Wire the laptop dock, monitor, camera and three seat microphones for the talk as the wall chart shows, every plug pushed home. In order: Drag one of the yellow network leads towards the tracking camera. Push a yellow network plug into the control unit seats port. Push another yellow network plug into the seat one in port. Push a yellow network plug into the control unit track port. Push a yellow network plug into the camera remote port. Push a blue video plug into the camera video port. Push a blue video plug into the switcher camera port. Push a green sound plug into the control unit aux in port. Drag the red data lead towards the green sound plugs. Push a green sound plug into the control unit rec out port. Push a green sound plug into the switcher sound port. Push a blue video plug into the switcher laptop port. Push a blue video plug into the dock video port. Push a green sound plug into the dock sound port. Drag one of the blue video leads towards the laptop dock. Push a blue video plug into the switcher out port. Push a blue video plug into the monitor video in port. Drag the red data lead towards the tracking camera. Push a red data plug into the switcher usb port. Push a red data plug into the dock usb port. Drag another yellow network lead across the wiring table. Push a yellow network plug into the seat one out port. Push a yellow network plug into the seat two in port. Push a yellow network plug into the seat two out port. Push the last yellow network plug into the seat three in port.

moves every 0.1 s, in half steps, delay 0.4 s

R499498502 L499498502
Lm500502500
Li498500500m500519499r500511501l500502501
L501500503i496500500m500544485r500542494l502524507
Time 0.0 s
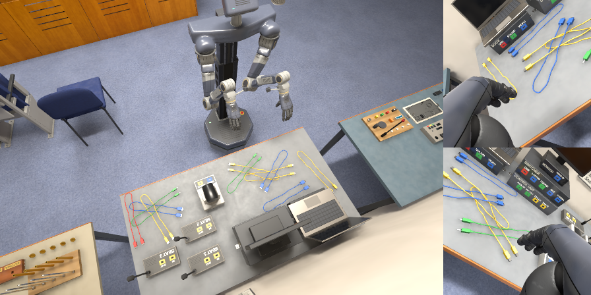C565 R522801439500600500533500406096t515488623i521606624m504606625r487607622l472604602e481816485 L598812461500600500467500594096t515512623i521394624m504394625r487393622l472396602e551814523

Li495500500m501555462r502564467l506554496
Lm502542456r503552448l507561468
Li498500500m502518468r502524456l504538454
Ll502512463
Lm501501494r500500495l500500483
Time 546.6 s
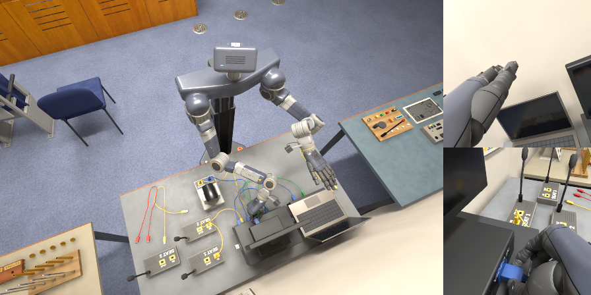C565 R548820291520583448407498462004t512536622i516565626m507545563r490543556l478542551e497794367 L605750332506592462439534572029t556396574i527357597m505347602r482355597l460377585e626765413

L575504600494478504500e509534578
L573502600494478504500e502532576
L571502600496478502500e496530574
L571500600496478502500e492528572
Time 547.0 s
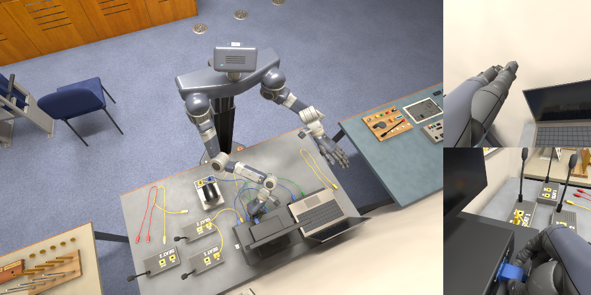C565 R549820291520583448407498462004t512536622i515565626m507545563r490543556l478542551e497794367 L625750356510590458425534556029t556396574i527357597m505347602r482355597l460377585e632774433

L569500602496478502500e488526568
L565500600498480502500e488522562
L559498592500482500500e488516554
L546496573500488500500e489510542
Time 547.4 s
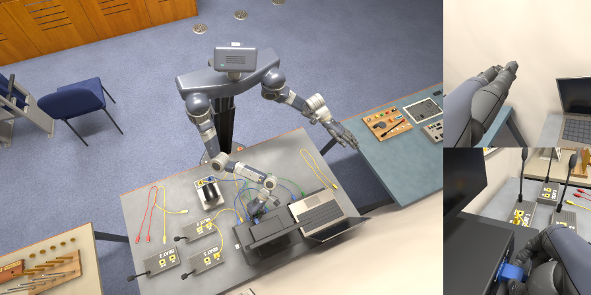C565 R549820291520583448407498462004t512536622i515565626m507545563r490543556l478542551e498794367 L639751375514589457417534544029t556396574i527357597m505347602r482355597l460377585e632780446

L530496549
L513498526
L502498510
hold
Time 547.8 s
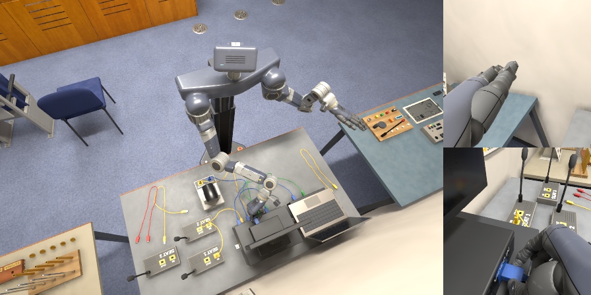C565 R549820291520583448407498462004t512536622i515565626m507545563r490543556l478542551e498794367 L654751396519588457411534530029t556396574i527357597m505347602r482355597l460377585e629785460

hold
hold
hold
L496498498
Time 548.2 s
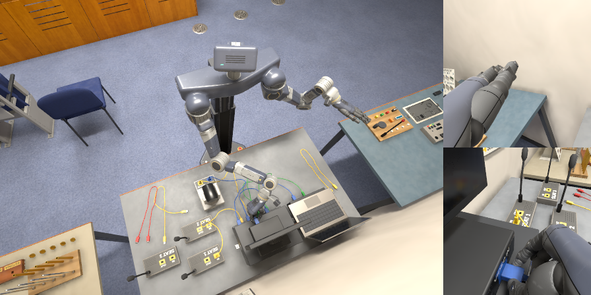C565 R549820291520583448407498462004t512536622i515565626m507545563r490543556l478542551e498794367 L659751402520588457410534528029t556396574i527357597m505347602r482355597l460377585e628785464

hold
L496498500
Rt504529486
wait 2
Lt510508505i498505506m499507507r500502502
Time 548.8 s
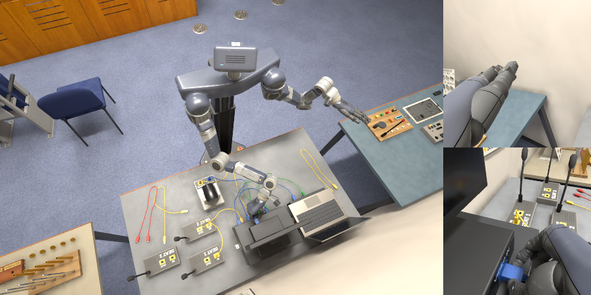C565 R549820291520583448407498462004t512536622i515565626m507545563r490543556l478542551e498794367 L659751402520588458410534528029t556396574i527357597m505347602r482355597l460377585e628785464

Lt522533521i494516516m499543523r501519515l501508508
Lt514563538i491529522m500590510r504571520l506539519
Lt480585545i491532520m502596472r507598487l515574503
Lt442586530m502564453r507579452l517573470
Ll507544457
Lt466531499r501506475l506511472
Li500501501m500501494r500501494l504500492
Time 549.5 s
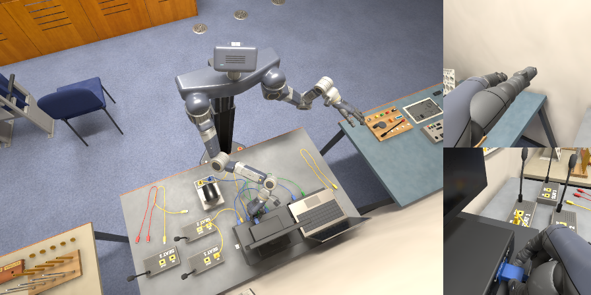C565 R549820291520583448407498462004t511536622i515565626m507545563r490543556l478542551e498794367 L659750402520588457410534528027t576425593i521372612m504393625r483381615l462389596e628785463

Lt495504499r500500498l501499496
hold
Ll501500498
Rt502517494i503477492 Lt499493502i499507502
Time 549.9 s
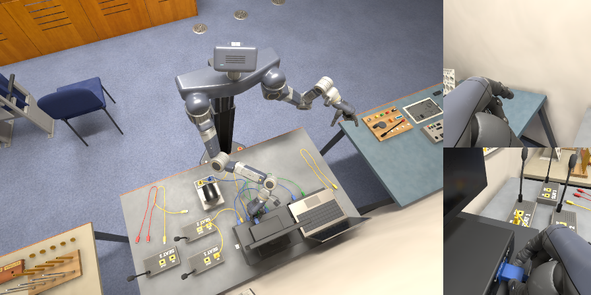C565 R549820291520583448407498462004t511536622i515565626m507545563r490543556l478542551e498794367 L659750402520588457410534528068t520508624i515394623m506457579r490460568l477462563e628785464

Rt500502500i500498500 Lt500486502i500512502
R502500502t500499500i500501500 Lt500487501i500511501
Rt501498500i501502500 Lt500490500i500512500
R498498502t501496499i501502499 Lt500492499i500511500
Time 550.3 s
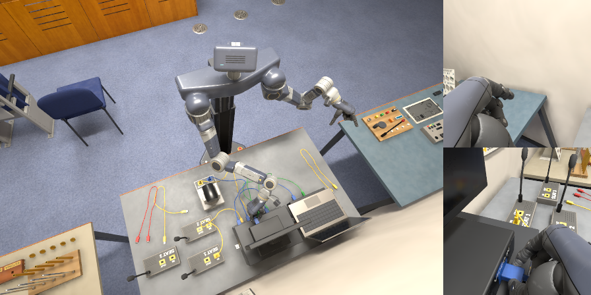C565 R549820291520583448407498462004t511536622i515565626m507545563r490543556l478542551e498794367 L659750402520588457410534528071t515512623i515394624m506457575r490460566l479461560e628785464

R496494506t501492500i501504499m500499502r500499502l500499501 Lt500490500i500512500
R492488512t502491501m500499506r500498504l500498504 Lt500489500i500511500
R489480520t503492502i500502499m500498507r500497505l501497504 Lt500489500i500511500
R477476527500496500500i499499500m499499507r500499506l501499505 Lt500490500i500511500
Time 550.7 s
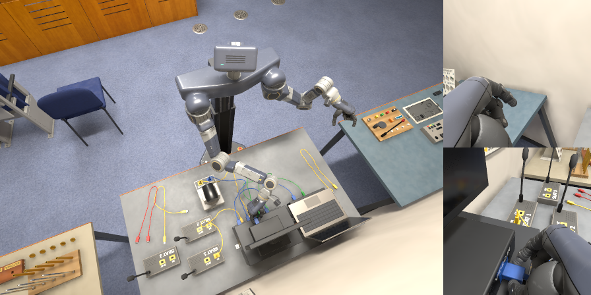C565 R549820291520583448408498462008t511534622i515569627m507545563r490543556l478542551e498794367 L659751402520588457410534528049t515497625i515410625m506457575r490460566l479461560e628785464

R459476531504486500500m499500505 Lt500491500i500505500
R431476532508474498500m500501504r500500504l500500503 Lt500496500i500502500
R403472527512462498500i500499500 Lt500495499i500509499m500499499r500500499l500500499
R383468522512454500500r500500502l500500502 Lt500499500i500503500m500499500r500501500
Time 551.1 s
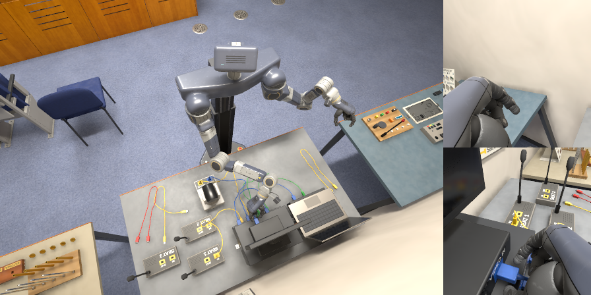C565 R548817294521583448408499461018t514525623i516573625m507543569r490541560l478539555e497795367 L659751402520588457410534528029t515484625i515424626m506457575r490460566l479461560e628785464

R379462518510454500500e411536543 Lt500493499i500507499m500500499r500500499
R378458516508458502500r500500501 Lt500499500i500498500m500500501r500500501
R380456516506460504500
R382454516504464506500
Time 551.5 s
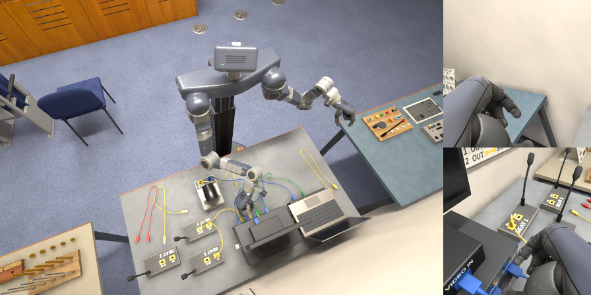C565 R532811301532586460419503442019t514523624i515572626m507544574r490540565l478539558e482804373 L659751402520588457410534528018t515477624i515432625m506457574r490460566l479461560e628785463

R384452516502468506500
R384450516500472506500
R384446516498476506500e454490491 Lm500500499
R386444516494478506500e450484488
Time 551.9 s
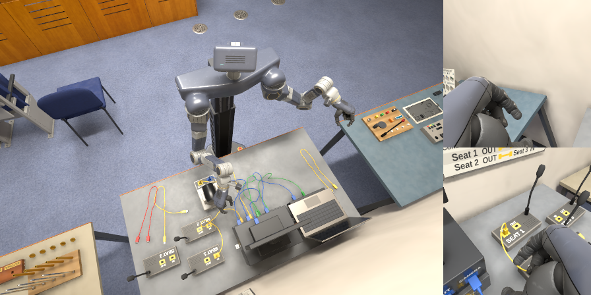C565 R506802305541588476441506420019t514523624i515571626m507544574r490540566l478539559e466810382 L659750402520588457410534528016t515475624i516431625m506457575r490460566l479461559e628785463

R388442516492482506500e450480486
R393438517490488508500
R395434517486492510500
R398428515484496511500
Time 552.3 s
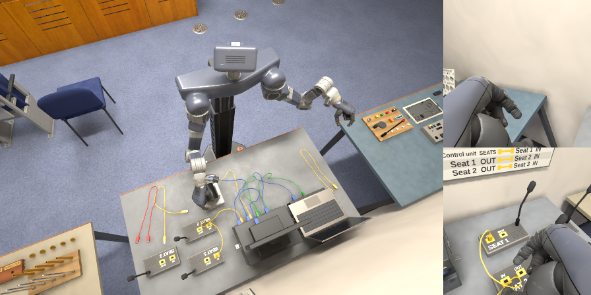C565 R482791308541590484458503410019t514523624i515571626m507544574r490540566l478539559e457810383 L659751402520588457410534528017t515476624i516431625m506456574r490460566l479461559e628785463

R402424513480502513500
R414418511479510517500
R432408508477520519500
R458412505479522519500e461454471
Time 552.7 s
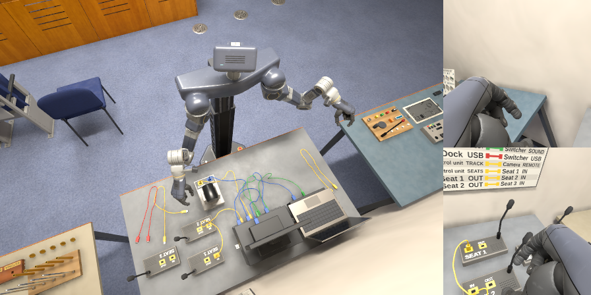C565 R458778312537591479466492406019t514523624i515571626m507544574r490540566l478539559e446805380 L658750402520588457410534528017t515476624i516431625m506456574r490460566l479461559e628785463

R490432504484516513500
R508456504492508508500
R508480504
hold
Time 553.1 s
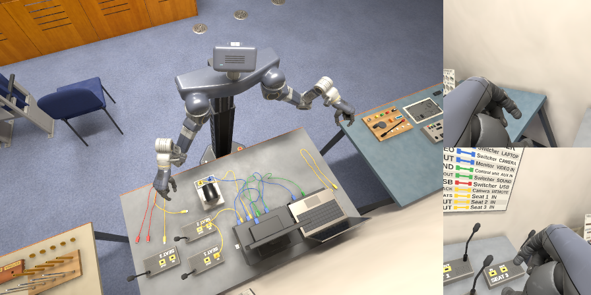C565 R441759313523589461459473413019t514523624i515571626m507544574r490540566l478539559e436797375 L658750402520588457410534528017t515476624i516431625m506456574r490460566l479461559e628785463

R498500502
hold
hold
hold
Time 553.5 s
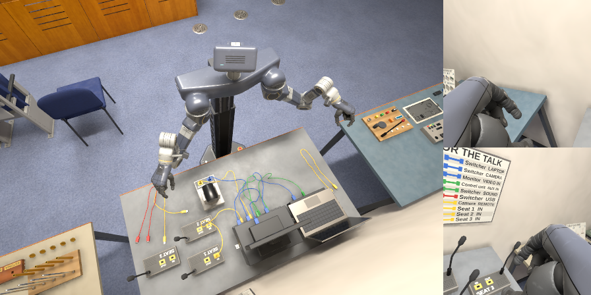C565 R441751313515588456456466417019t514523624i515571626m507544574r490540566l478539559e432790370 L659751402520588458410534528017t515476624i516431625m506456574r490460566l479461559e628785463

L500500504
hold
hold
hold
B498498497
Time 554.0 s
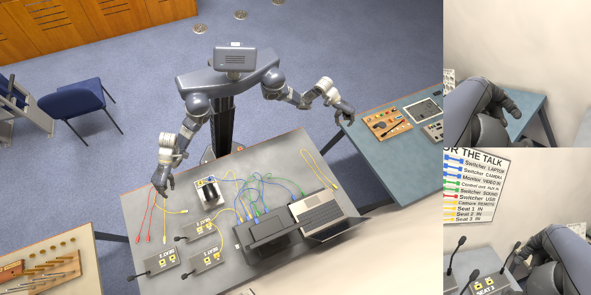C565 R441751313516588456456466417019t514523624i515571626m507544574r490540566l478539559e432790370 L658750402520588457410534528017t515476624i516431625m506456574r490460566l479461559e628785463

B492490486
B483478470
L486492505500500498500 B475467455
B468460444
L482490504 B463455437
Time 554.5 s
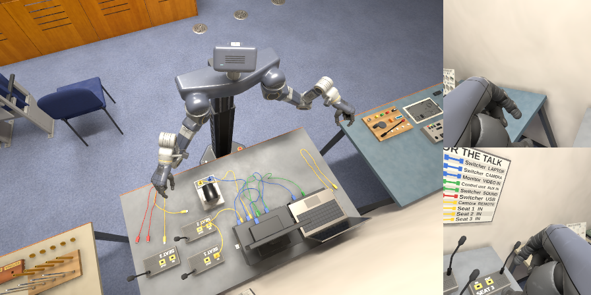C565 R441751313515588456456466417019t514523624i515571626m507544574r490540566l478539559e432790370 L658751402520588457410534528017t515476624i516431625m506456574r490460566l479461559e628785463

B462454436
B465457440
B470464448
B477473460
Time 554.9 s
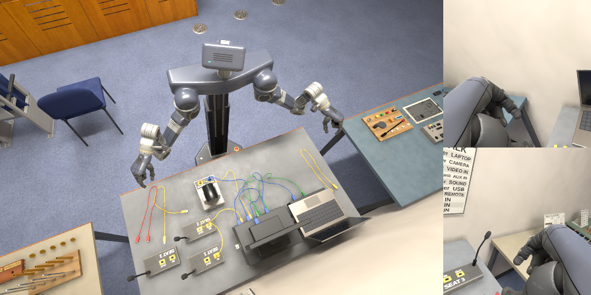C565 R409751327510589454446466423019t514523624i515571626m507544574r490540566l478539559e407790386 L636751389514588455415534539017t515476624i516431625m506456574r490460566l479461559e613785454

B487484475
B496494491
hold
hold
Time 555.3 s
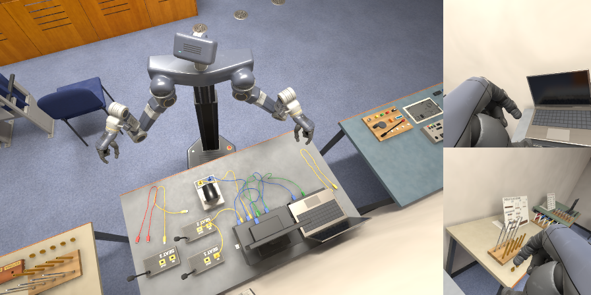C565 R363751357502588453433466434019t514523624i515571626m507544574r490540566l478539559e374790413 L597750376507588453423535554017t515476624i516431625m506456574r490460566l479461559e589785443

hold
hold
hold
hold
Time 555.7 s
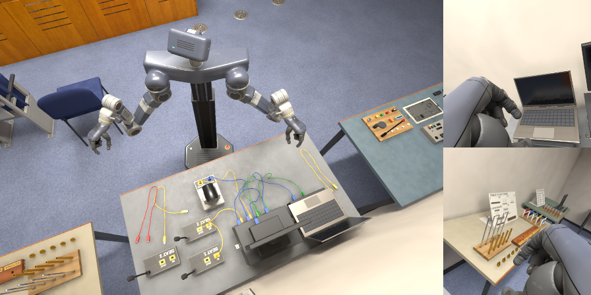C565 R355751364500588453430466437019t514523624i515571626m507544574r490540566l478539559e367790421 L590750373505588453425534557017t515476624i516431625m506456574r490460566l479461559e583786441

hold
hold
hold
Rt501499501
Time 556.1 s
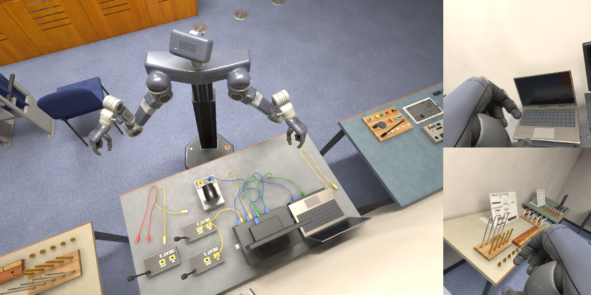C565 R355751364500588453430466437019t514523624i515571626m507544574r490540566l478539559e367790421 L591750373504588453425534557017t515476624i516431625m506456574r490460566l479461559e583785441

Rt500494501i499506501
Rt500483502i499518501
Rt500473500i500528499
Rt501471498i501527497
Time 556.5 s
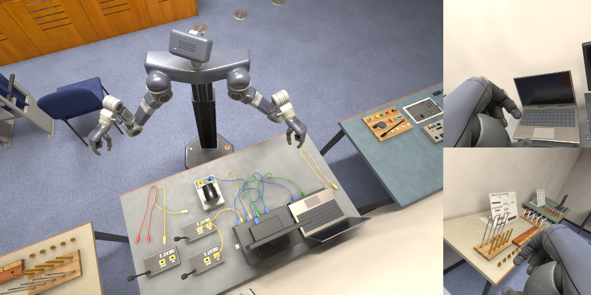C565 R355751364499588453430466437019t514523624i515571626m507544574r490540566l478539559e367790421 L591751373504588453425534557017t515476624i516431625m506456574r490460566l479461559e583785441

hold
hold
Rt500497499
hold
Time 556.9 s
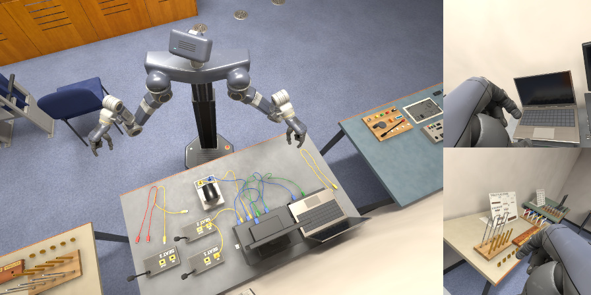C565 R355751364500588453430466437043t514508626i514589627m507544574r490540566l478539559e367790421 L590750373504588453425534557017t515476624i516431625m506456574r490460566l479461559e583785441

hold
R508506499502494499500t500509501i500491501
R519516494504486500500t500516501i500484500
R526542490509474501500t500515498i500484497
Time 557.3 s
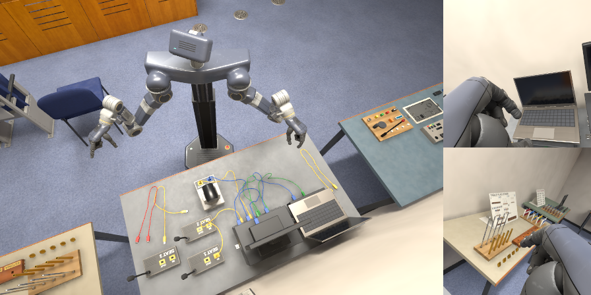C565 R355751364500588453430466437071t515488623i515605624m507544574r490540566l478539559e367790421 L590750373504588453425534557017t515476624i516431625m506456574r490460566l479461559e583785441

R532570487512462504500t500512493i500486488
R535594486515454505500t500512486i501488484
R536608483517450504500t500510485i501490487
R536614483517450506500t501512489i501490494
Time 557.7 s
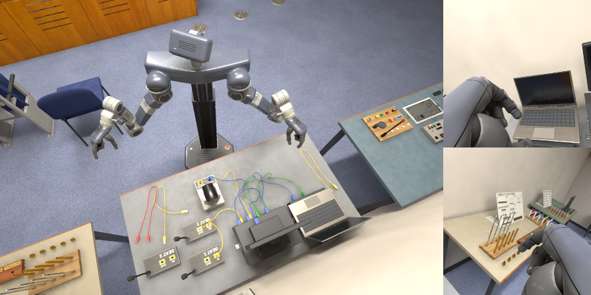C565 R358754363503590456435468431053t516500624i515592625m507544574r490540566l478539559e368791421 L590750373504588453425534557017t515476624i516431625m506456574r490460566l479461559e583785441

R536614483516450508500t501512494i501490498
R536614483515448509500t501510498i501490500
R534616484515448509500t501509500i501495500
R531616485513450510500t500502500i500499499e529518525
